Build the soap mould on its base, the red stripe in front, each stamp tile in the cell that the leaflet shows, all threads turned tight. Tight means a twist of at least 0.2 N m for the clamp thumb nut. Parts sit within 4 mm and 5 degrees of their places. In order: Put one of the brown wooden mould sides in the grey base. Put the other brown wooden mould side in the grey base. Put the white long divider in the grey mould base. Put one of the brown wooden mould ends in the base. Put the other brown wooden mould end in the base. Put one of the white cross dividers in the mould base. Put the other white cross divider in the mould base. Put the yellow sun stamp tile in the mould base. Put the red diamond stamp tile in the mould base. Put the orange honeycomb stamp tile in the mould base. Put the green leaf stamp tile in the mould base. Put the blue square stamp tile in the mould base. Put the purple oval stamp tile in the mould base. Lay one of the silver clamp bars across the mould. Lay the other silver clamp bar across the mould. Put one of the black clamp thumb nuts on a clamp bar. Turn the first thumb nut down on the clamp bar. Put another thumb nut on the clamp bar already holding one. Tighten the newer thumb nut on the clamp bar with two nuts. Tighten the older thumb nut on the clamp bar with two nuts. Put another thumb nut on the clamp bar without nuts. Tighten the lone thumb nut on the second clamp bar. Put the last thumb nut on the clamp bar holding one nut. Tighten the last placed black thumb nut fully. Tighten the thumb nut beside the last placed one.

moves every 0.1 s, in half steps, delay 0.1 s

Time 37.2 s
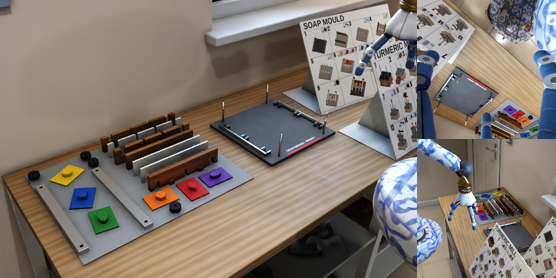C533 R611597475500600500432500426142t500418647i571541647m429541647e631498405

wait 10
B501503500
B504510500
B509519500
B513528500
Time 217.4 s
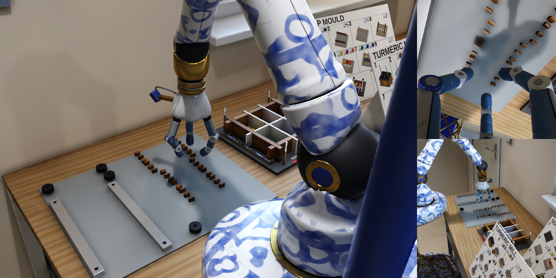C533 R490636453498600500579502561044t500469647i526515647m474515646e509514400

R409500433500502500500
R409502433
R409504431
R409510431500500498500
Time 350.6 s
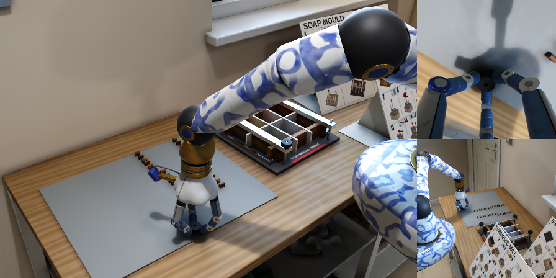C533 R495659415497600500573502569020t500481646i516509646m485509646e556548387

R500498500
R500486500m515491492
R500470500
R502448502
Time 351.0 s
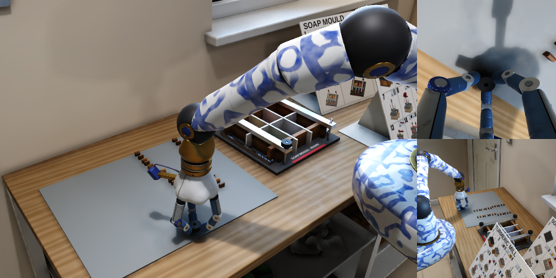C533 R495658415497600500573502569020t500481646i516509646m484509646e556548387

R502428502500498500500
R511418509500490500500
R522416522500480498500
R544434542502462498500e532440523
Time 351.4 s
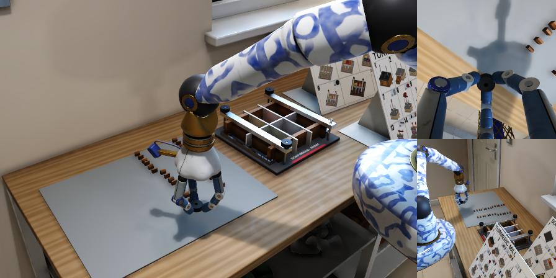C533 R495644416496600500571502571020t500481646i516509646m484509646e561539388

R565456564502444498500e534438535
R578478575502432496500
R582492580502428496500
R585498582502426496500
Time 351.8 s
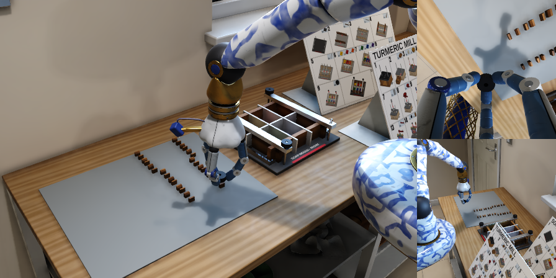C533 R510634429498600500535501594020t500481646i515509646m484509646e568526395

R587500582502426496500
R584500580500426496500
R584500580500426496500
R585500582500426496500
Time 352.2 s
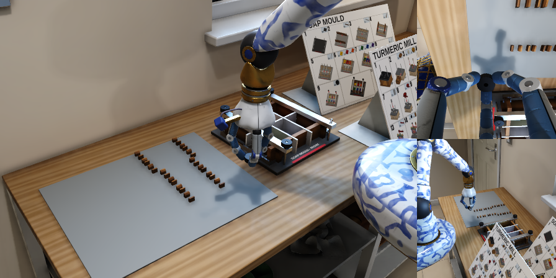C533 R528634446499600499482500598020t500481646i515509646m484509646e575516409

R585500582500426498500
R584500580500426498500e528482556
R584500580500428496500e527486552
R584500580500428496500
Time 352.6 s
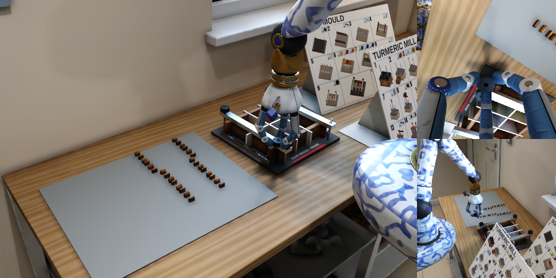C533 R546634463501600499434501575020t500481646i515509646m484509646e581510423

R585500582500426496500
R584500580500426496500
R582500580500428496500
R583500582498428496500
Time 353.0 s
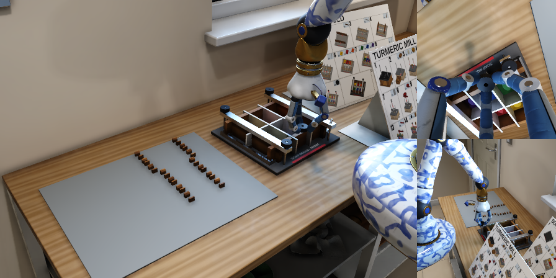C533 R563634480503600500405503531020t500481646i515509646m484509646e588508436

R582498580498426498500
R580500574498430498500
R573500567498438496500
R556500555498450496500
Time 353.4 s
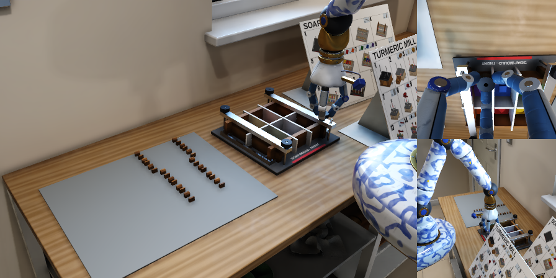C533 R580634496504600499402504480020t500481646i515509646m484509646e595508447

R540500540500464498500
R522500522500480500500
R509498507502492500500
hold
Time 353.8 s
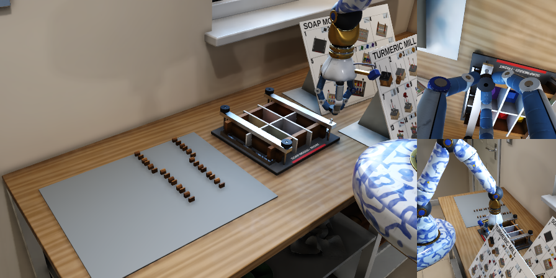C533 R588634503505600499409504458020t500481646i515509646m484509646e599509453

hold
hold
R500502500500500504500
R502504498501500508500
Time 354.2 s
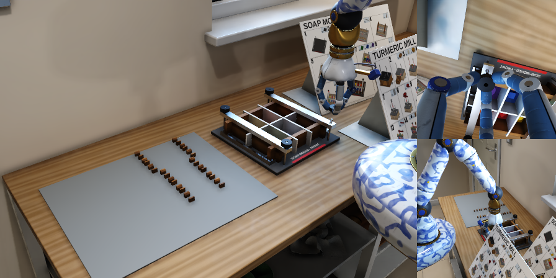C533 R588634503505600500409505458020t500481646i515509646m484509646e599509453

R502506496501500508500
R502510498t500512495i485492493m515492492
R500512500
R500510500
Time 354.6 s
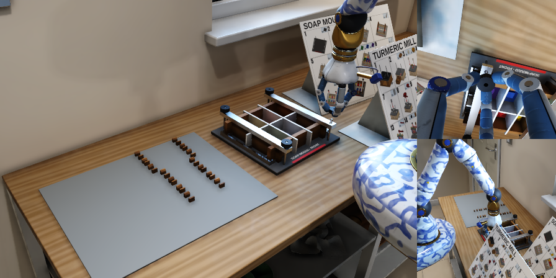C533 R588636502501600500409501458020t500481646i516509646m484509646e601509454

R500510500
R500510500
R500510500
R500510500
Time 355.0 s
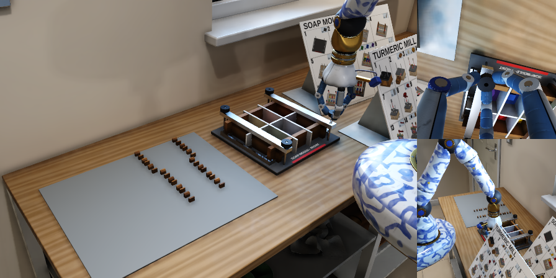C533 R588638503501600500409501458020t500481646i516509646m484509646e600510456

R500512500
R500510500e490506505
R500510500e490504505
R500500500e502500502
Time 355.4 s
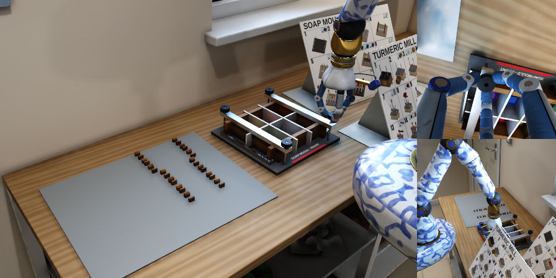C533 R588640503501600500409501458020t500481646i516509646m485509646e599511457

R500498500
hold
Ri484492491
hold
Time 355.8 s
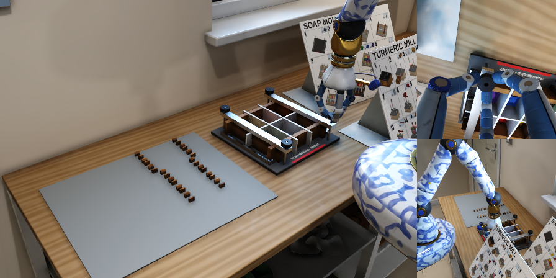C533 R588640503501600500409501458020t500481646i516509646m485509646e599511457

hold
hold
R498498500
R498500502500498500500
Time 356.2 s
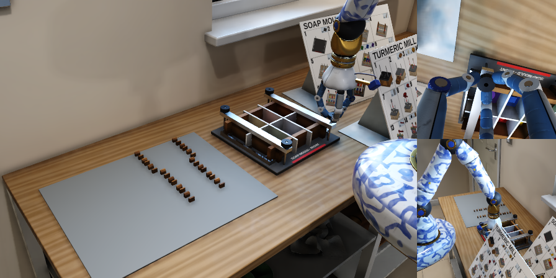C533 R588640503501600500409501458020t500481646i516509646m484509646e599511457

R498504502
R500508500
R500510500
R500510500
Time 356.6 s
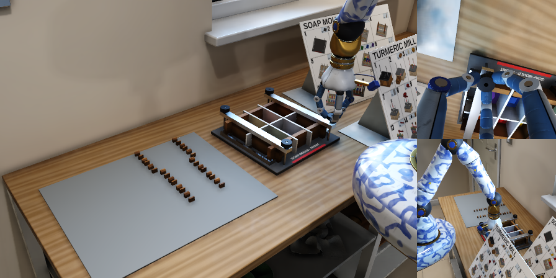C533 R588641503501600500410501457020t500481646i515509646m484509646e599511458

R500510500
R500508500
hold
R500498500
hold
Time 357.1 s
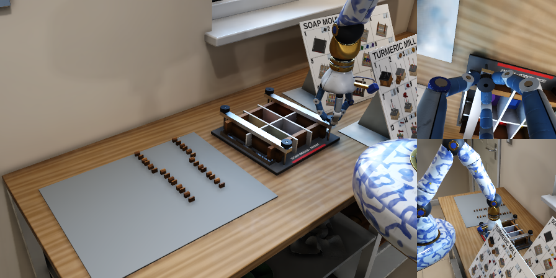C533 R588643503501600501410501457020t500481646i515509646m484509646e598512459

hold
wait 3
R502498500500516502500t500517491i479488487m522488487
R504498498500538502500t500519490i477487486m523487486
R502498498500568500500i477487485m523486485
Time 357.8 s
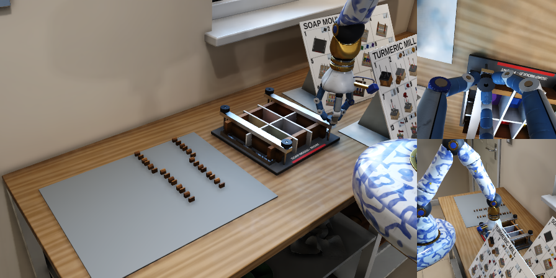C533 R588642503500600501406500465020t500482645i515509646m484509646e598512459

R502498498500592500500t500518490m524486484
R502498498500606500500i477486485
R502498498500610500500
R502498498500610500500i476486484m525485484e464508481
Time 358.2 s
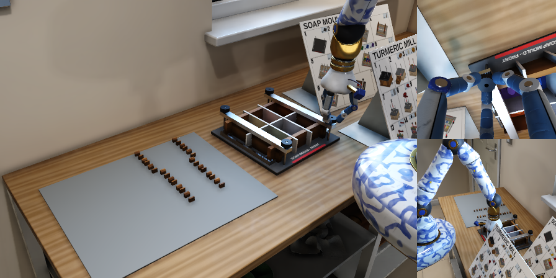C533 R588643503500600500404500530019t500482645i515509646m484510646e594513457

R502498498500610500500
R502498498502610500500t500518490i475485483m525484483
R502498498500610500500
R502498498500610500500
